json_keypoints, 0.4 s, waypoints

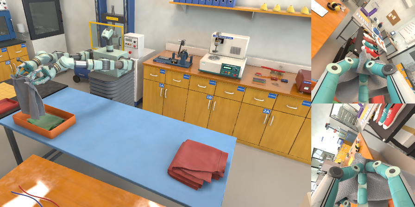R 865 -87 372, 96 15 -24, -24 -4 -97, 6, tips 0 -6 145, 10 8 146, -13 6 145. L 863 53 371, 96 -13 -24, 19 -29 94, 6, tips 0 6 147, 9 -9 146, -12 -6 142. Base. Camera 1616 1232 940, -79 -36 -50, -45 89 5
{"right": {"points": [749.5, -104.7, 400.7, 867.7, -86.7, 384.0, 861.6, -87.7, 359.2], "thumb": [0.0, -5.9, 145.1], "index": [9.5, 8.0, 145.7], "middle": [-12.7, 5.7, 144.7]}, "left": {"points": [747.7, 68.3, 399.7, 865.7, 49.3, 383.4, 860.8, 56.6, 359.4], "thumb": [0.0, 6.3, 146.6], "index": [9.3, -8.5, 146.3], "middle": [-12.0, -6.1, 141.5]}, "base": [0.0, 0.0, 0.000]}

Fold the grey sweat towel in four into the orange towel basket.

{"right": {"points": [754.8, -105.9, 385.2, 876.8, -88.4, 387.0, 865.0, -90.6, 332.0], "thumb": [0.0, 22.6, 123.1], "index": [-25.8, -14.7, 110.4], "middle": [22.3, -13.0, 114.0]}, "left": {"points": [753.5, 64.6, 384.2, 874.5, 42.1, 384.2, 865.2, 57.8, 333.0], "thumb": [0.0, -25.1, 122.2], "index": [-28.2, 16.8, 108.8], "middle": [14.9, 9.1, 119.8]}, "base": [0.0, -0.1, 0.000]}
